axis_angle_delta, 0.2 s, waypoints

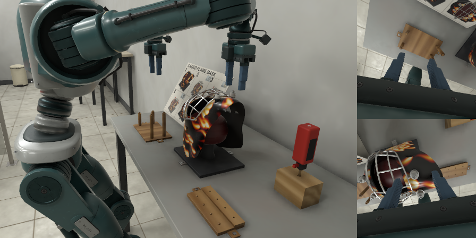R 494 -130 303, 1 -1 -100, 7 -100 1, 60. L 345 300 271, 1 0 -100, 30 -95 0, 46. Base. Camera 66 -847 489, 30 89 -35, 95 -32 2

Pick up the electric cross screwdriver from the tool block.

right position: 1.2 -1.9 0.9; rotation: 0.00 0.00 -1.00 9.5
left position: 0.0 0.0 0.0
base: 0.0 0.0 0.0
